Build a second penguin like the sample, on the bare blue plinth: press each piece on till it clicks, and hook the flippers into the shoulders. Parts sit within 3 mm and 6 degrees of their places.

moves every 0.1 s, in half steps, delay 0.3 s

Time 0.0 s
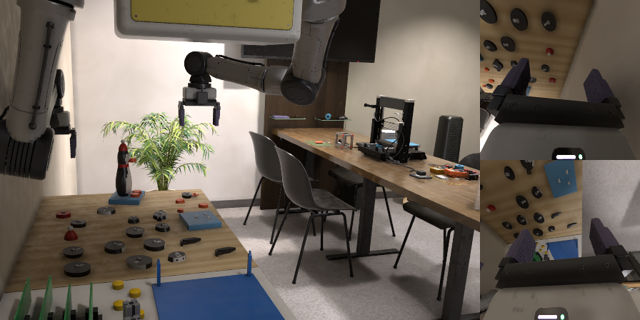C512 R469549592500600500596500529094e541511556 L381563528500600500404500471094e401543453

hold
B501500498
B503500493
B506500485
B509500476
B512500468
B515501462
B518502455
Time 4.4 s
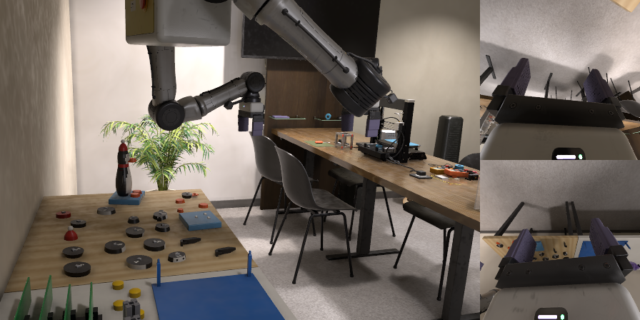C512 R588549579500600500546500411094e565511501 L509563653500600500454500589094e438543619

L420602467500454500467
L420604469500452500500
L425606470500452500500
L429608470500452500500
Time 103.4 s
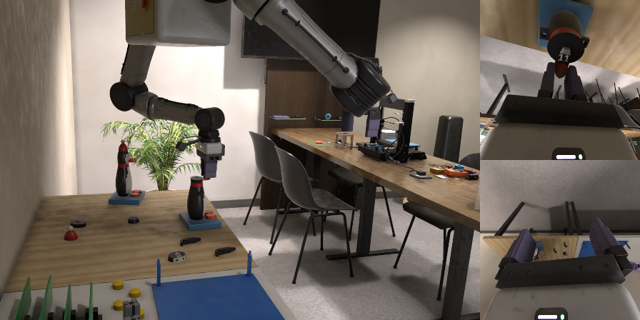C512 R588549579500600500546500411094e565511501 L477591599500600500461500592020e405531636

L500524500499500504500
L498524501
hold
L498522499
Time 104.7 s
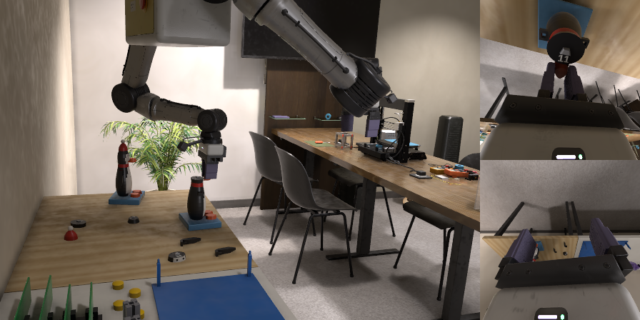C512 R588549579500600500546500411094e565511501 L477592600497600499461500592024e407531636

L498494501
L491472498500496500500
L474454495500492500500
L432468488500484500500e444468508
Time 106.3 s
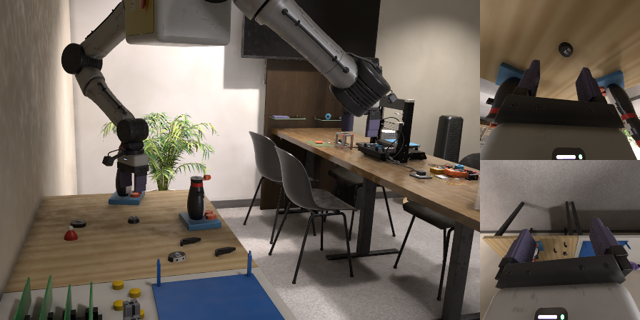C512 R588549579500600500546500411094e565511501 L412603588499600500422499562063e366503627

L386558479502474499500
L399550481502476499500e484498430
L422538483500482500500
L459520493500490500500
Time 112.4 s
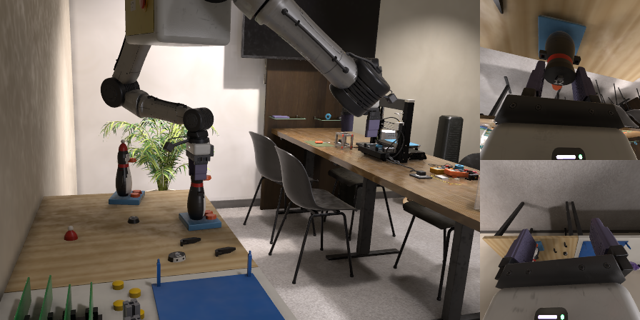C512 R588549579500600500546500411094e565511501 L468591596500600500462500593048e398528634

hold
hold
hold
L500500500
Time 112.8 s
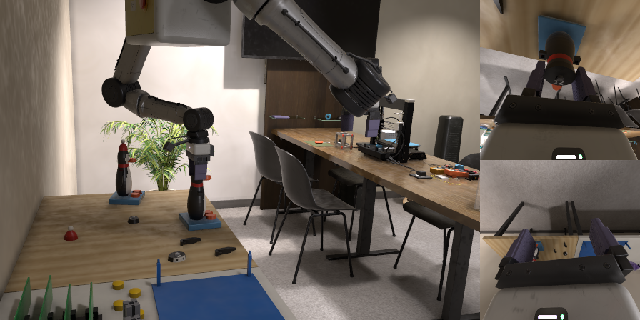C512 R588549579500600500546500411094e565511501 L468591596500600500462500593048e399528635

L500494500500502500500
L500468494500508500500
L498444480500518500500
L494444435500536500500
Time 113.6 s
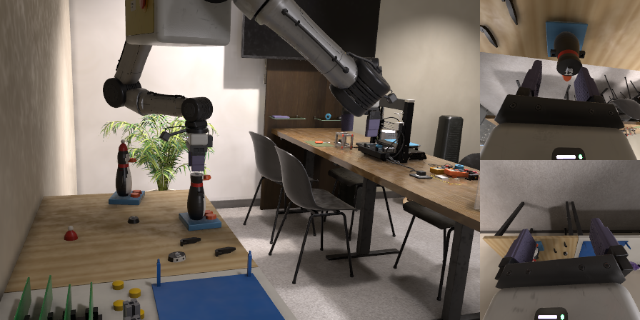C512 R588549579500600500546500411094e565511501 L467581584500600501485499599057e401531632

L489582391500562500500
L489592395500562500500e560532447
L492594398498560501500
L492598400498560501500
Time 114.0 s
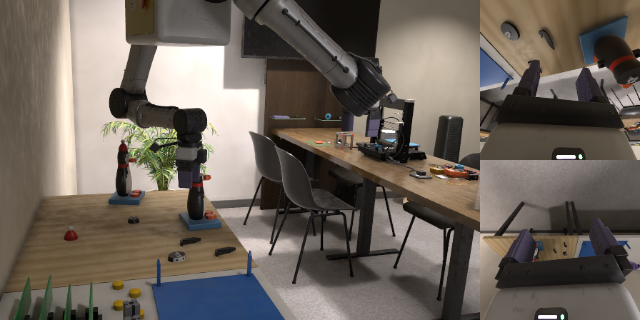C512 R588549579500600500546500411094e565511501 L464593558500600501530499596063e410539619

L491594403498560501500
L491582417498552501500
L494564435498540501500
L496536464500522500500
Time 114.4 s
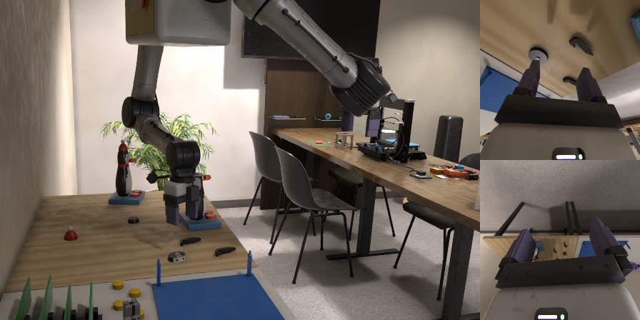C512 R588549579500600500546500411094e565511501 L462613537500600501568500574063e423544605

L499512488500508500500
hold
hold
L499516498498500501500
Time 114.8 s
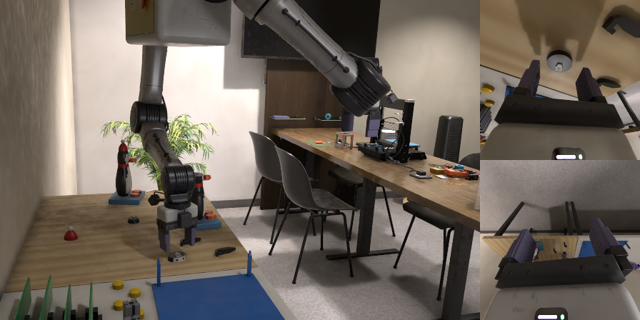C512 R588549579500600500546500411094e565511501 L462621528500600501580499559063e429545597

L498530499498502501500
L500534500
L500530500
L500522500
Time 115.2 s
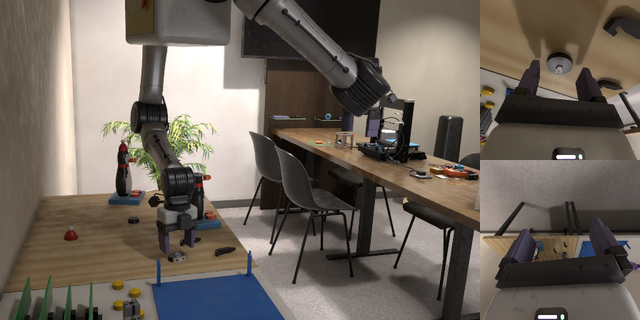C512 R588549579500600500546500411094e565511501 L461624529500600500581500559063e430546596

L498512501500500500460
L500504500500500500460
L500502500500500500460
hold
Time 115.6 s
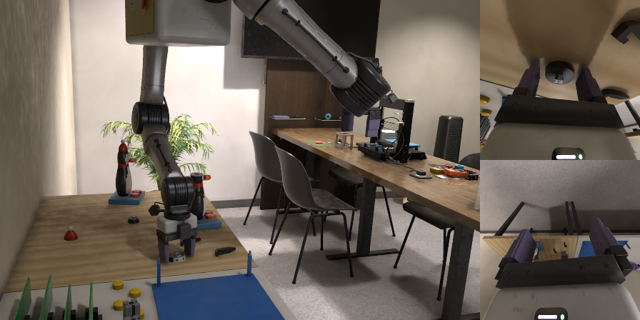C512 R588549579500600500546500411094e565511501 L461629529500600500581500559063e431546595

L500500500500500500460
L500498500500500500490
L500494500500498500490
L500468506500492500490
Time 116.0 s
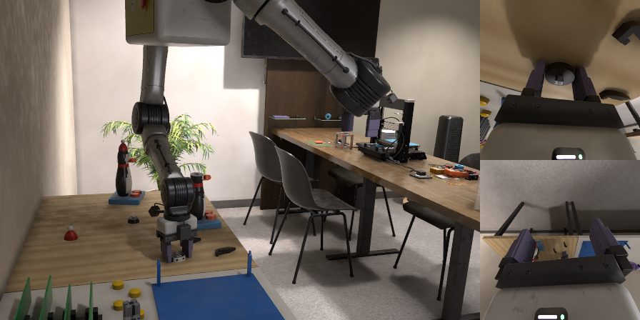C512 R588549579500600500546500411094e565511501 L461629529500600500581500558048e431546594

L502438514500482500490e478498533
L503416545500464500500e460494555
L507406575500448500500e445488570
L508406600501438502500
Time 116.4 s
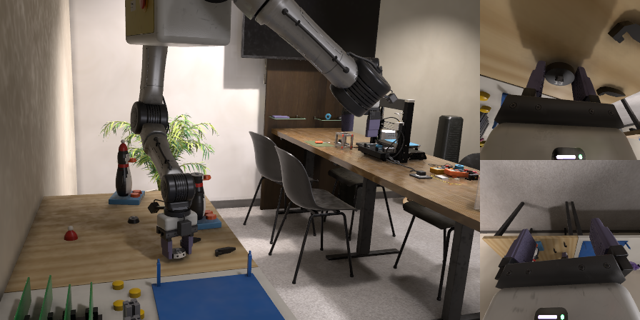C512 R588549579500600500546500411094e565511501 L461623530500600500577500563048e428545598

L510412607502436501500
L511420611502436499500
L510424616502436499500
L509432620502436499500
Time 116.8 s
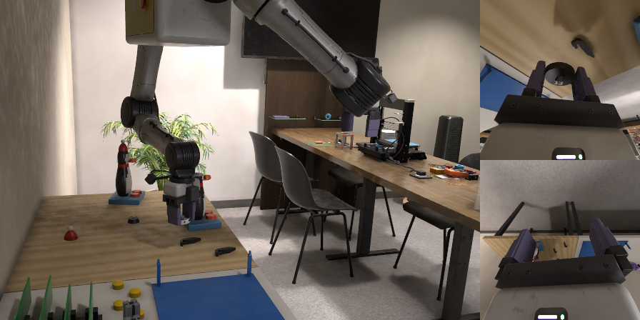C512 R588549579500600500546500411094e565511501 L463604547499600499546501589048e416542612

L511436624502436499500
L511442626500438500500e459458568
L511448624501440502500e465458566
L511458609502446501500e472462554
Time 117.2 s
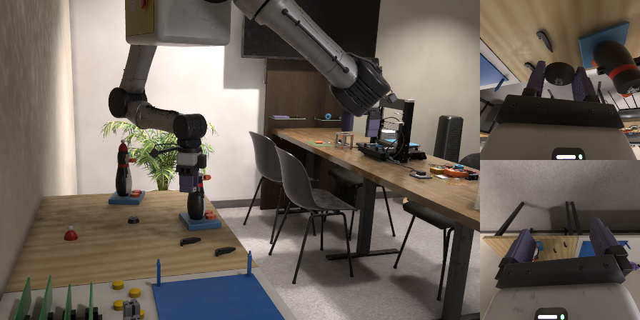C512 R588549579500600500546500411094e565511501 L465589571500600499503500600048e404535625

L507466583502458499500
L503482547502476499500
L501494518
hold
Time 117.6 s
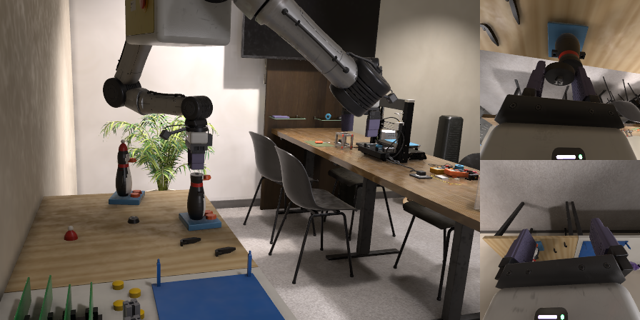C512 R588549579500600500546500411094e565511501 L467580593500600500466500594048e398527637

hold
L499516498
L499530498499502498500
L499534498
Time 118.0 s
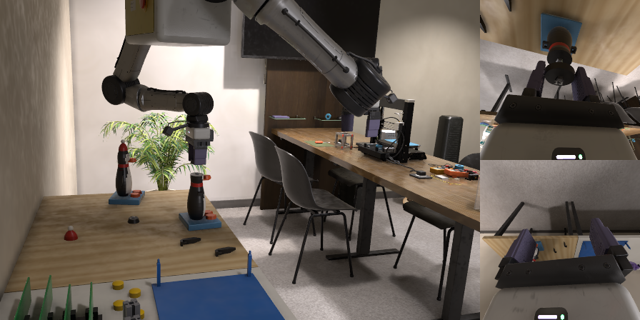C512 R588549579500600500546500411094e565511501 L467579596500600500462500592048e398526638

L500528500
L500522500
L500518500
L500518500
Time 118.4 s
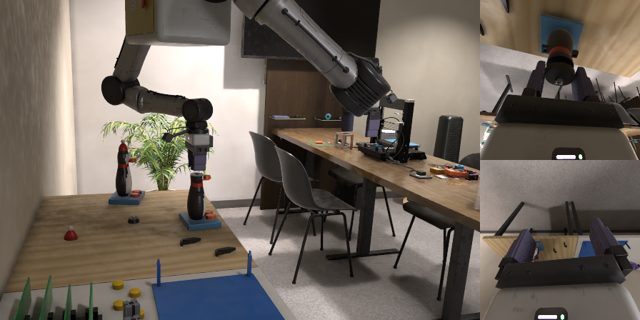C512 R588549579500600500546500411094e565511501 L467585596500600500463500593048e398526637

L500518500
L500520500
L499526498
hold
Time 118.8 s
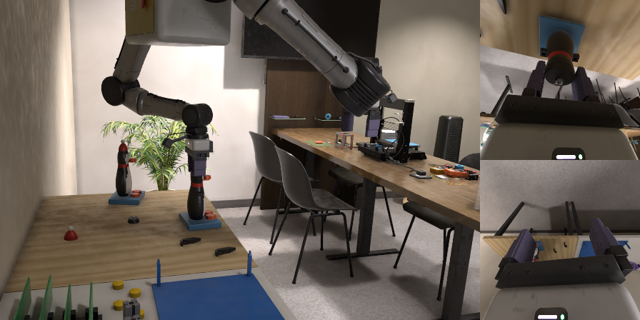C512 R588549579500600500546500411094e565511501 L468588596501600500463500593048e398527636

L498526499
hold
hold
L499514498
L500504500500500500510
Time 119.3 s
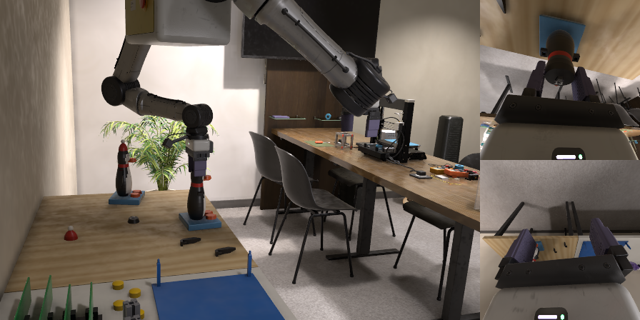C512 R588549579500600500546500411094e565511501 L468588596501600500463500593048e398527636

L500502500
hold
hold
hold
L500498500
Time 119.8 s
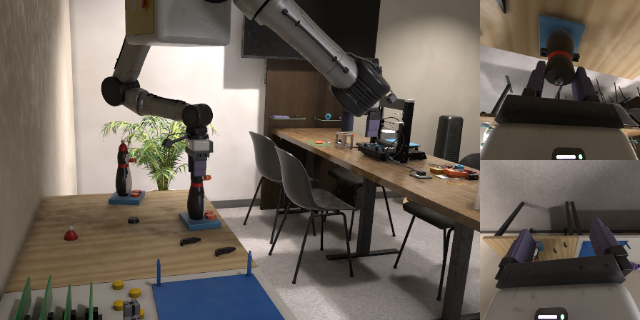C512 R588549579500600500546500411094e565511501 L468588596501600500463500593048e398527636

L500494500
L498476501500506500500
L490462501500516500500
L461476501500540500500
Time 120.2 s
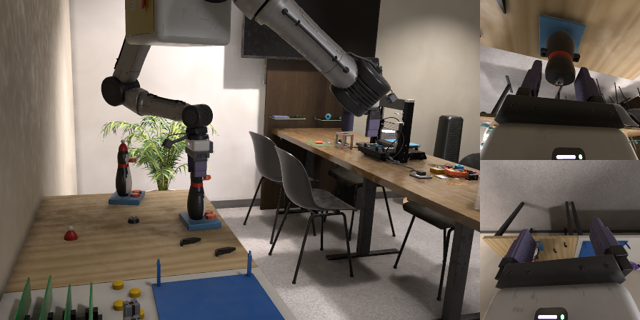C512 R588549579500600500546500411094e565511501 L468588596501600500463500593058e398527636

L429506498501562502464
L408534497501578502500
L406550498500584500500
L408560499500584500500
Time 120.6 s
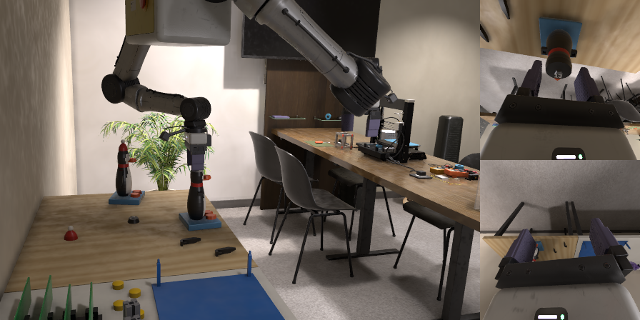C512 R588549579500600500546500411094e565511501 L463583596501600500482500598058e395521643

L410566499500584500500
L416570497500586500500
L418574498500586500500
L420576498501586502500e515506508
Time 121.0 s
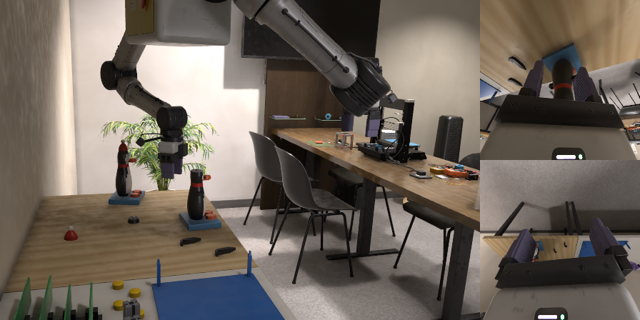C512 R588549579500600500546500411094e565511501 L443594595500600500540500592044e392514650

L420574498499584502500
L433566498498574501500
L446552499500560500500
L468530499500536500500
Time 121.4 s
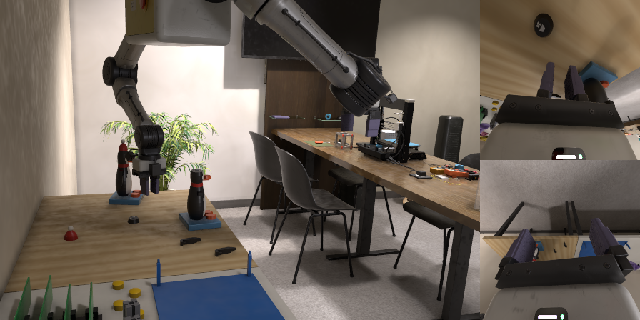C512 R588549579500600500546500411094e565511501 L426610595500600500586500551022e395514652

L490512501
L501502502
hold
L500502500
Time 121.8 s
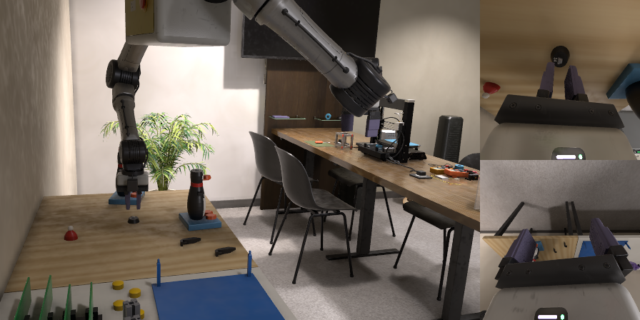C512 R588549579500600500546500411094e565511501 L417619595500600500599500517022e396516650

L501516502500498500500
L502530501500496500500
L502532501
L501528502
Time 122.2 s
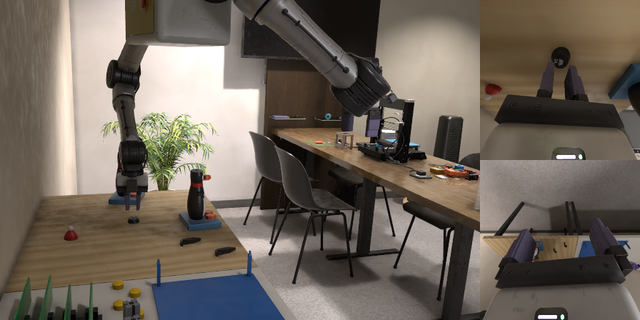C512 R588549579500600500546500411094e565511501 L417620595500600500598500518022e396517650

L500520500
L500512500500500500479
L500506500
hold
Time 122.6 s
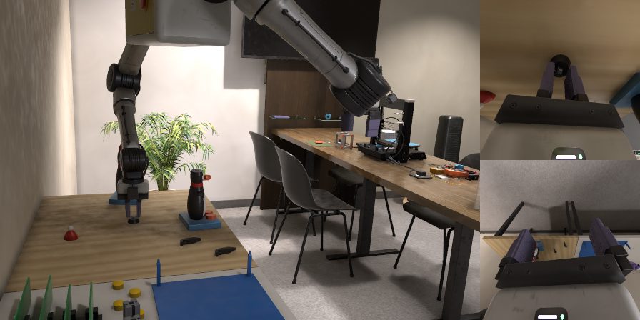C512 R588549579500600500546500411094e565511501 L417626595500600500598500519022e397520647

hold
hold
hold
hold
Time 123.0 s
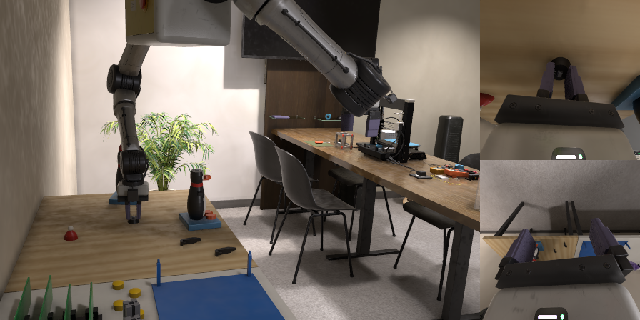C512 R588549579500600500546500411094e565511501 L417627595500600500598500519013e397520647

hold
L500496500
L502476499500490500500
L502456499501476502500
L509442502501450502500
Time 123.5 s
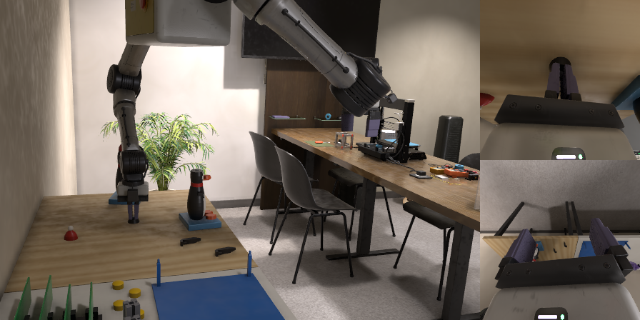C512 R588549579500600500546500411094e565511501 L417627595500600500598500519007e397520647

L521438500502426499500
L529436500502412499500
L535436500500408500500e471476502
L540438503500408500500e477480500
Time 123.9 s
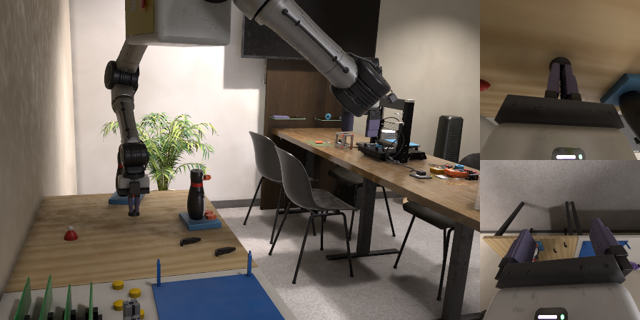C512 R588549579500600500546500411094e565511501 L418617595499600500590501543007e392514649

L544440502500406500500e477484494
L543442498500408500500e475488486
L544442500502408499500e474492481
L544442500502408499500e474496476
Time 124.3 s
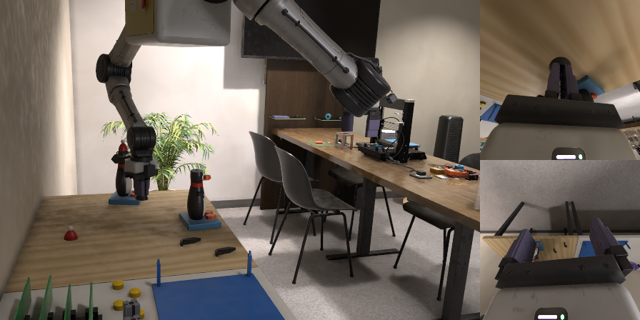C512 R588549579500600500546500411094e565511501 L426604596499600500545500589007e386510649

L544442500500406500500e475500472
L544442500500406500500e476504465
L546444501502408499500e477510457
L550446500502408499500
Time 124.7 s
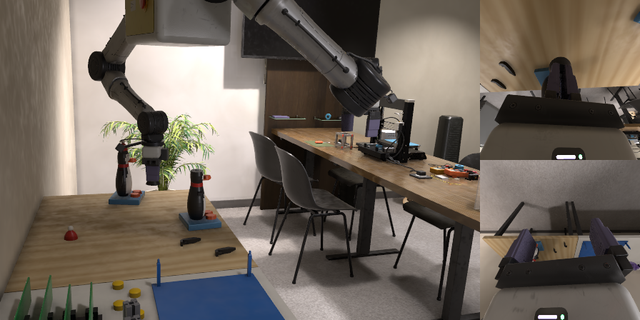C512 R588549579500600500546500411094e565511501 L435592595500600500480500598007e381509644

L554452499500408500500
L560460499500406500500
L565468500500406500500e507552409
L569476501502408499500e521558400
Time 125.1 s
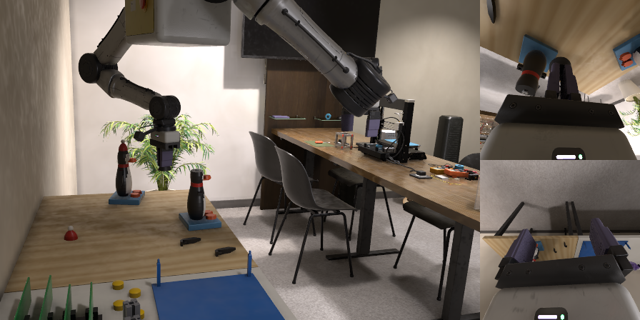C512 R588549579500600500546500411094e565511501 L445580595500600500423500564007e377512633

L571484502502410499500e534560393
L566494500500418500500e542554394
L556500499500430500500e543544411
L534502501502458499500
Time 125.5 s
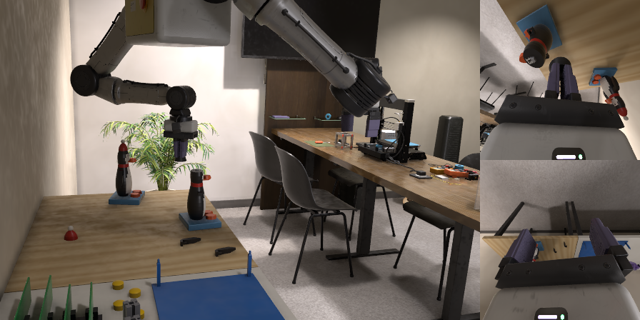C512 R588549579500600500546500411094e565511501 L458574596500600500400500502007e380524613

hold
hold
hold
L499514498500500500500
